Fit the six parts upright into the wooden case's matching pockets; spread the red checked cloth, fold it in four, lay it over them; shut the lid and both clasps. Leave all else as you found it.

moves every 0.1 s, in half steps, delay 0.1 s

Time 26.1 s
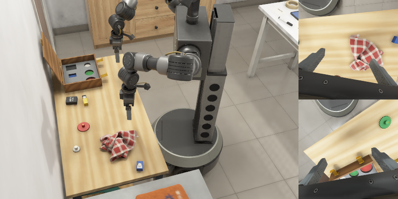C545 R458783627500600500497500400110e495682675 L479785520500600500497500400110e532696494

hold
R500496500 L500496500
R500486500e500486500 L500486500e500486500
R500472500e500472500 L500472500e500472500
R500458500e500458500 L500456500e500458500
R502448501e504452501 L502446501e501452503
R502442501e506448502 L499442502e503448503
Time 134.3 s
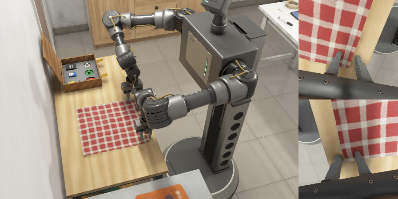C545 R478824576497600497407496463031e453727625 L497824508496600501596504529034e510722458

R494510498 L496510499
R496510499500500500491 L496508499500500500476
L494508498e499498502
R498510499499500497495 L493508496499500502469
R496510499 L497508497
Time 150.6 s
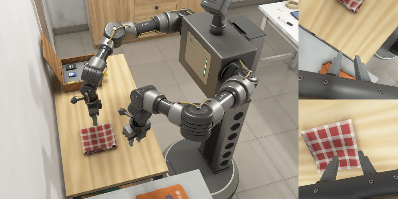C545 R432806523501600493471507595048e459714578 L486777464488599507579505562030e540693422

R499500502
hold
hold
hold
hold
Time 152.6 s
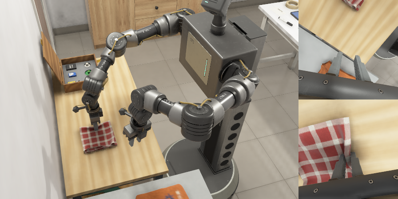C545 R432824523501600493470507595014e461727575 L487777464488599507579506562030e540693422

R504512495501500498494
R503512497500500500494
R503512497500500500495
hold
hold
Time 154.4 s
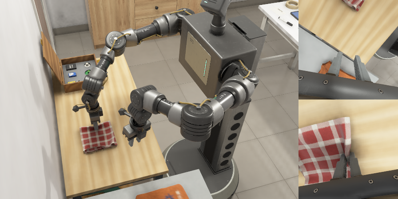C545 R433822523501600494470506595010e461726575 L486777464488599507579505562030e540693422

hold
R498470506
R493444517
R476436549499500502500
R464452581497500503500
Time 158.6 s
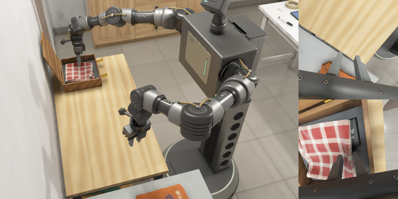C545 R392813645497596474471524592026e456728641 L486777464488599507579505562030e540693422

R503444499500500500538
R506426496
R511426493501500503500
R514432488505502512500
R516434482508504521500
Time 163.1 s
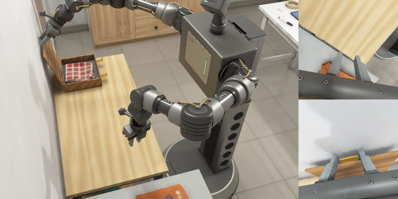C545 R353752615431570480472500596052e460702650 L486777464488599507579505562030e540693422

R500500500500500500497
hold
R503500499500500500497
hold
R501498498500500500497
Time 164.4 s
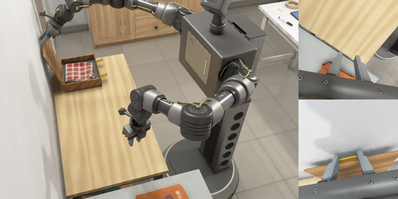C545 R353752615431570480472500596044e460702650 L486777464488599507579505562030e540693422

hold
hold
R541490509501500496500
R581486522503500490500
R609492533505500485500
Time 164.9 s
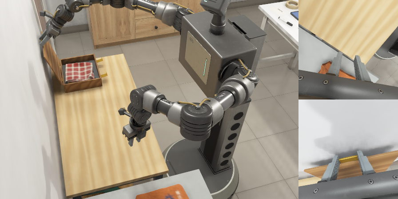C545 R355752615432570480472500596044e461701652 L486777464488599507579505562030e540693422

R613502534505498483500
R609516533505498483500
R606526530505498483500
R604536529505498483500e542506558
R602546528505498483500e542510553
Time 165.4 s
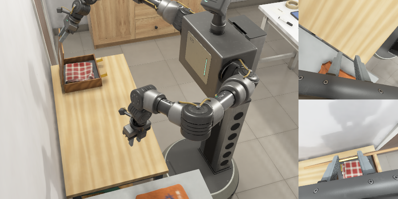C545 R381752623440578483472500596044e472700671 L486777464488599507579505562030e540693422

R598554527504500487500
R593560525503500490500
R587566524502498492500
R583574522502498492500
R577580521503500490500
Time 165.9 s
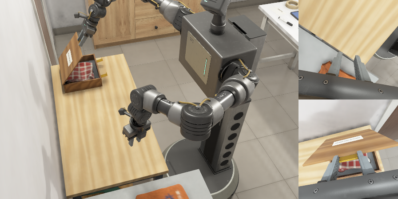C545 R405765630447583485472500596044e483706684 L486777464488599507579505562030e540693422

R572586519504500487500
R562592516507500479500
R556598516509500473500
R544594512509500471500e480508483
R530582510509500473500e472504476
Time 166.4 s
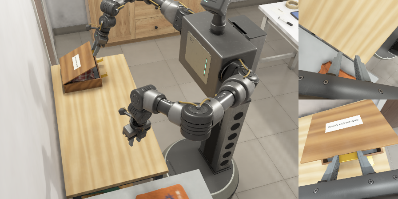C545 R421786634458590488472500596044e488712689 L487777464488599507579505562030e540693422

R520568509507500477500e474502477 L500500500
R515560507506500481500
R510554503505500485500
R509550505504500487500
R505532504503500490500
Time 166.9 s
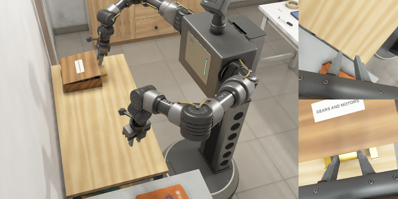C545 R426803636475596493472500596044e481714683 L486777464488599507579505562030e540693422

R504512501
hold
hold
R502496501500500500518
hold
hold
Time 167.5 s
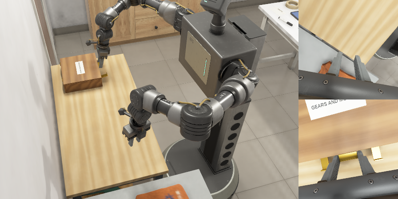C545 R426808636479597494472500596044e479715681 L486777464488599507579505562030e540693422

R502496501
hold
R504498501
R521494507
R540490513
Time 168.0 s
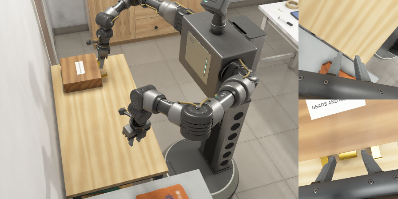C545 R427807636479597494472500596062e479715681 L486777464488599507579505562030e540693422

R553486517
R554490509500500500460
R552510470498500506460
R543532430496500511460
R531552417496500511500e458510466
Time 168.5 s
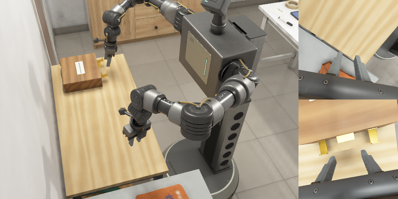C545 R438806637477597494472500596061e486716687 L487777464488599507579506562030e540693422

R516558430498500508460e454516454
R499546449499500504468
R489524469
R480494483
R478474489
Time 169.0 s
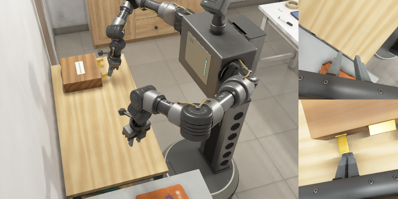C545 R441817621471596492472499596000e476719678 L486777464488599507579505562030e540693422

R468466488
R462472488
R463484490
R469494492
R482496496
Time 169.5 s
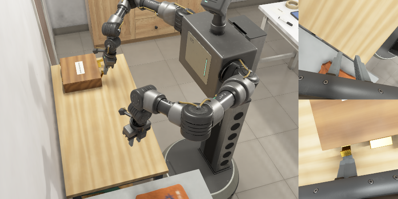C545 R434811619472596492472500596000e474716675 L486777464488599507579505562030e540693422

R499496502
R534494524
R563494545
R556494541
R527496519
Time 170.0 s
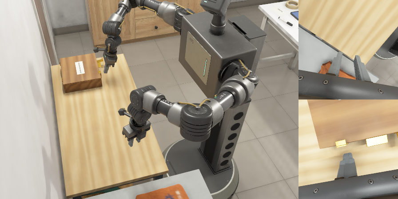C545 R438810622472596492472499596000e478717680 L486777464488599507579505562030e540693422

hold
hold
hold
hold
R501500504
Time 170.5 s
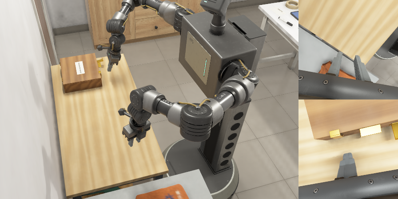C545 R441810624471596492472500596000e480717682 L486777464488599507579505562030e540693422

R501500504
hold
hold
hold
hold
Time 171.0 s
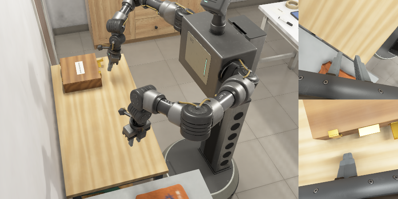C545 R441810625471596492472500596000e481717683 L486777464488599507579505562030e540693422

R490510543
R479520586
R474526615
R474526614 L501498503
R473528605
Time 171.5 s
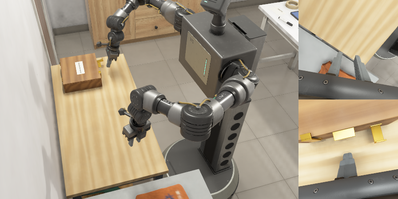C545 R437813641472596492472500596000e488718689 L486777464488599507579505562030e540693422

R470528587
R467514559
R466498529e492494498
R468478507e486488491
R474468496
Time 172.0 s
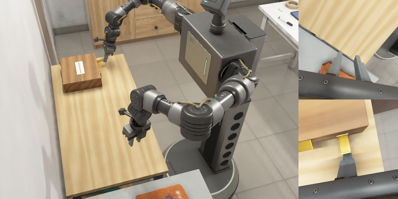C545 R430817657472596492472500596000e494719693 L486777464488599507579505562030e540693422

R471468491
R466476487
R464486488
R470492490
R483496495
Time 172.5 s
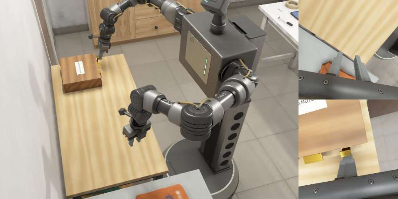C545 R423811655471596492472500596000e490717690 L486777464488599507579505562030e540693422

R501496496
R537492497
R570486497500500500540
R575460495
R563434493
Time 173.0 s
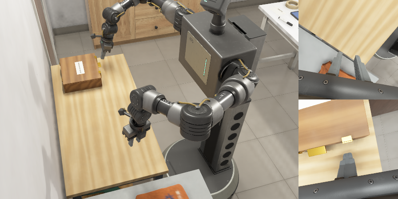C545 R430809654472596492472500596000e493717692 L486777464488599507579505562030e540693422

R545416489
R537410489
R531408487
R530412491
R521442494
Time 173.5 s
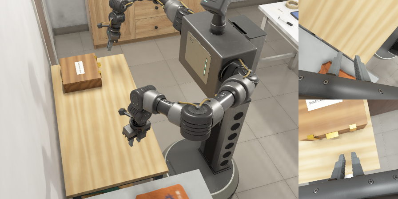C545 R440788651471595492472500596023e503716698 L486777464488599507579505562030e540693422

hold
hold
hold
R500500500
hold
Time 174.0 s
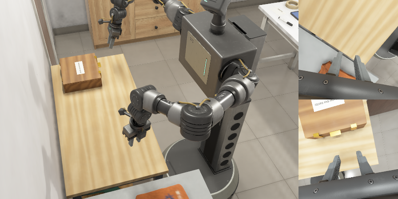C545 R442783651472596492472500596040e503715699 L486777464488599507579505562030e540693422

hold
hold
hold
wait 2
R501500498
hold
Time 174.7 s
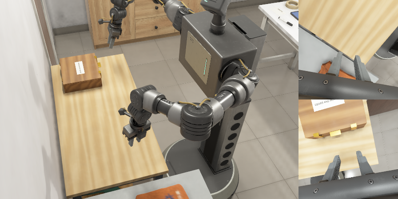C545 R442783651472596492472500596040e503715699 L486777464488599507579505562030e540693422

R501500498
hold
hold
hold
hold
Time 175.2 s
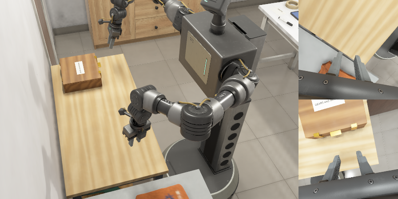C545 R442783651472596492472500596040e503715699 L486777464488599507579505562030e540693422

hold
hold
hold
hold
hold
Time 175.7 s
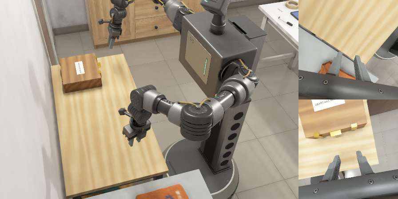C545 R442783651472596492472500596040e503715699 L486777464488599507579505562030e540693422

done
